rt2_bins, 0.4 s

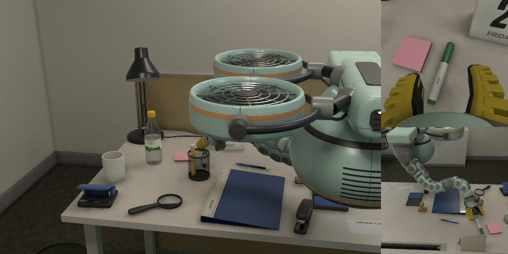R 519 468 78, 58 39 -71, 56 -83 0, 57. Camera -1103 185 775, 91 20 -35, 21 -98 -3

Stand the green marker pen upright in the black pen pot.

0 144 144 108 128 128 128 92
